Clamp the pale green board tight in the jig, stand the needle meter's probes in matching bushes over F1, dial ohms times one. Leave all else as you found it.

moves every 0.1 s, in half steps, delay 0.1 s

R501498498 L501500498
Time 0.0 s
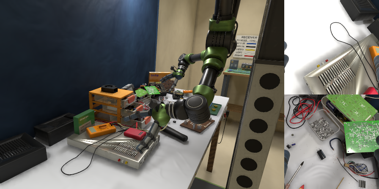C517 R547583572430572497470475592126t500425646i512574647m488574647e618508518 L497582395420557484461470587126t500575645i512426647m488426647e582502447

B500495500
B500483500
B500469501
R506502507 B500462501
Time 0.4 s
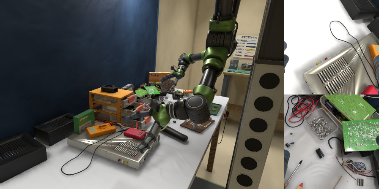C517 R549582576431572497470474592126t500425646i512574647m488574647e620508523 L499583399420558484461469587126t500575645i512426647m488426647e585502452

B500466501
B500480500
hold
hold
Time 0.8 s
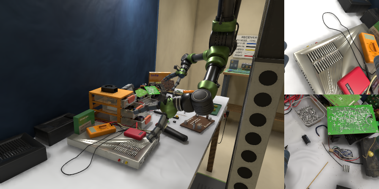C517 R556583588430571496470476592126t500425646i512574647m488574647e625508532 L506581411419557483461470587126t500575645i512426647m488426647e589502461

hold
hold
hold
hold
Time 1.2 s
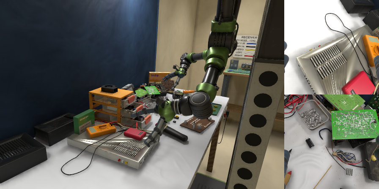C517 R554582584431572497469475592126t500425646i512574647m488574647e625508531 L503583407420558484460469587126t500575645i512426647m488426647e589502460

hold
hold
hold
L499502493
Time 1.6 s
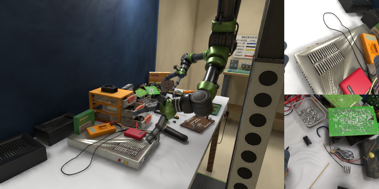C517 R555583586430572496470475592126t500425646i512574647m488574647e625508532 L504582409420557483461470587126t500575645i512426647m488426647e589502460

hold
hold
hold
R494494500512490496500t500506500i500494500m500494500 L504478502496500509500
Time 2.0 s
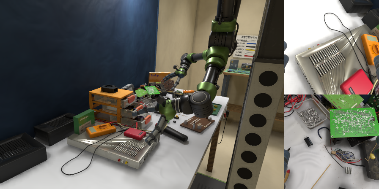C517 R554582585431572497469475592126t500425646i512574647m488574647e625508531 L504582408420557483460470587126t500575645i512426647m488426647e589502460

R484486496529476492500t500512500i500488500m500488500 L503454499495500517500
R473476491549460485500 L501426498491500529500
R465470490562448480500t500511499i500490499m500490499 L499408497488502536500
R459464490570440477500t500503500i500498500m500498500 L488404497480508533500
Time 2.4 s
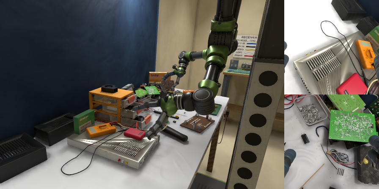C517 R551580585435576500453460578106t500438646i512561647m488561647e626508529 L504573408414547481464469588126t500575645i512426647m488426647e589500464

R457464489573436475500t500515502i500488502m500488502 L478412495474516526500
R456466491571432473500t500503500i500498500m500498500 L465434495471524514500
R456470491568428471500t500514501i500489501m500489501 L455452493469530502500
R454474490566424471500t500496499i500502499m500502499 L447466493465532495500
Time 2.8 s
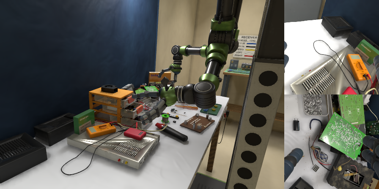C517 R546576584444582509427446543091t500446647i512555648m488555648e627508528 L500562408408535484475477594126t500575645i512426647m488426647e590500465

R453482489562422469500t500496499 L441470496464534492500
R453488489558420469500 L438468499463532491500
R454494490554420468500 L435464500462532493500
R454496492552418467500 L432458503459530494500
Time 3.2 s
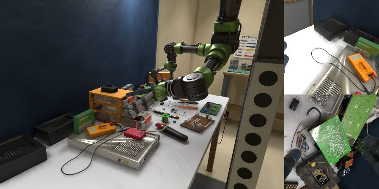C517 R537573582454587516411456484096t500443646i512556647m488556647e623508530 L490556408407537494494500600126t500575645i512426647m488426647e592503456

R454498490550416468500 L430454508460530497500
R454498490545412469500 L428448512459528501500
R454496490541410467500 L426442517458526502500
R454498490537410467500 L425436521457526504500
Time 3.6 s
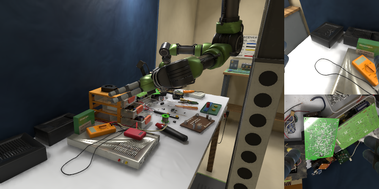C517 R530573581462591518425481436096t500443646i512556647m488556647e619507531 L478549409407538500509522597126t500575645i512426647m488426647e591504448

R454498492534408469500 L422430527458524507500
R454498492532406470500 L419422534458524509500
R455498493529406471500 L419416540458524513500
R454500492526404474500 L420408548457522515500
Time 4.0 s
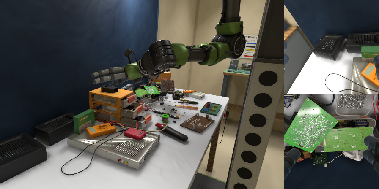C517 R523573580469593517465506406096t500443646i512556647m488556647e616507531 L465538414406535504520544587126t500575645i512426647m488426647e588506441

R454506492523404475500 L422402555460522518500
R454514492521402476500 L428398561461520521500
R455522495520400478500 L432392567462518524500
R455532495517400479500 L438390572466516525500
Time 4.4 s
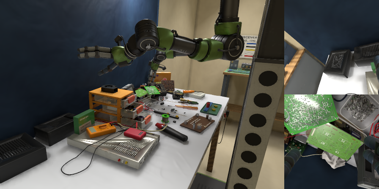C517 R515575578475596513519518404096t500443646i512556647m488556647e614507532 L453522423404526507523564573126t500575645i512426647m488426647e583507435

R455540495516400483500 L444388574468516526500
R457546493513402484500 L450390575472514525500
R459546494510408487500 L458396571475512524500
R467538497509424489500 L469414561480510522500
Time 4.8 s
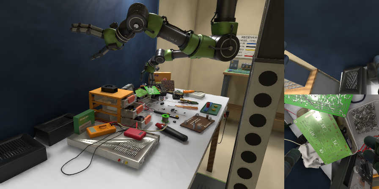C517 R508582577480598508568520429096t500443646i512556647m488556647e610506534 L444505435402515511519578559126t500575645i512426647m488426647e577508432

R474528500507444494500 L479434546484508517500
R485516500503466497500 L489460528
hold
hold
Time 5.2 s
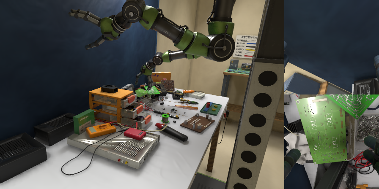C517 R504586577481598506584519449096t500443646i512556647m488556647e606505536 L440497441401509514515583553126t500575645i512426647m488426647e573508432

R503500499
hold
hold
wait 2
R503498499 L504498500
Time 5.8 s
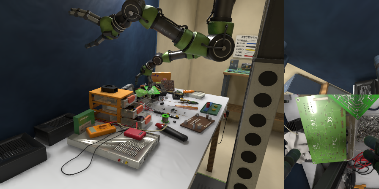C517 R504586577481598505584519449096t500443646i512556647m488556647e606505536 L440496441401509514515583553126t500575645i512426647m488426647e573508432

hold
hold
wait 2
R493520506507500494500
R484544513513502490500
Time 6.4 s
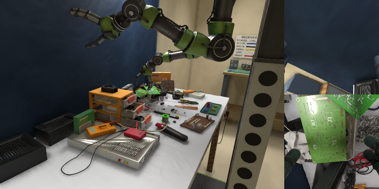C517 R504586576481598505584519449096t500443646i512556647m488556647e606505536 L441496441401509514515583553126t500575645i512426647m488426647e573508432

R479558515514502486500
R480560513513502490500
R485552509507500494500
R491544507
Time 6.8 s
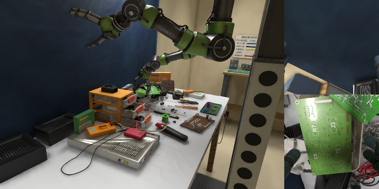C517 R501594579487598512585517449096t500443646i512556647m488556647e597502539 L441496441401509514515583553126t500575645i512426647m488426647e573508432

R497530503
hold
hold
Rt500504500i500497500m500497500
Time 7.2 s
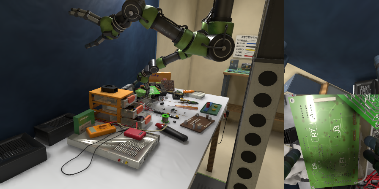C517 R500600580488598513585517450096t500443646i512556647m488556647e590499541 L441496441401509514515583553126t500575645i512426647m488426647e573508432

Rt500505500i500496500m500496500
Rt500505500
Rt500505500i500496500m500496500
Rt500505500i500496500m500496500
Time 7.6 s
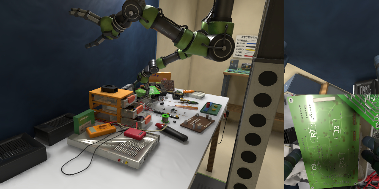C517 R500600580488598513585517450089t500447646i512553647m488553647e590499541 L441496441401509514515583553126t500575645i512426647m488426647e573508432

Rt500505500i500496500m500496500
Rt500505500i500496500m500496500
Rt500501500i500499500m500499500
Rt500507500i500495500m500495500
Rt500514499i500490500m500490500
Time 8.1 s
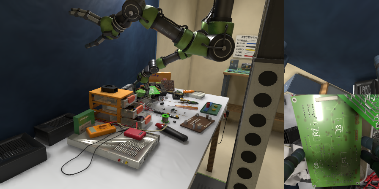C517 R500600580488598513585517450082t500451645i512550647m488550647e590499541 L441496441401509514515583553126t500575645i512426647m488426647e573508432

Rt500518499i500486500m500486500
hold
Rt500518498i500484499m500484499
hold
hold
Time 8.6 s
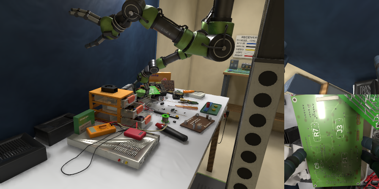C517 R500600580488598513585517450079t500453645i512549647m488549647e590499541 L441496441401509514515583553126t500575645i512426647m488426647e573508432

R492488503
R482478508
R467468512
R464458515501502498500
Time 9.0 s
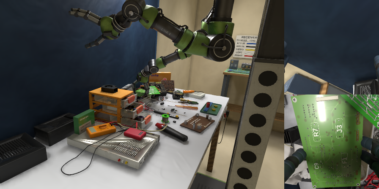C517 R498598580488598513585517450079t500453645i512549647m488549646e588499541 L441496441401509514515583553126t500575645i512426647m488426647e573508432

R477432510501506498500
R502406501502512501500
R540404475501512509500
R577422449500512517500
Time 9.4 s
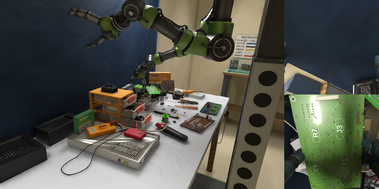C517 R494590582489598514583517448077t500454645i512548646m488548646e589499541 L440496441401509514515583553126t500575645i512426647m488426647e573508432

R605450426497508524500
R619472414495506528500
R626486408492506525500
R624494406491506518500
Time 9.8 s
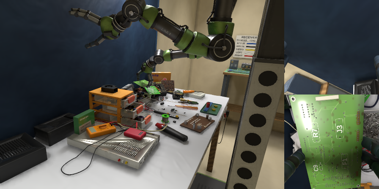C517 R507580573479597513578525443077t500454645i512548646m488548646e613507532 L441496441401509514515583553126t500575645i512426647m488426647e574508432

R624498406487506506500
R623502405484506491500
R620512406482506480500
R615528408482506469500
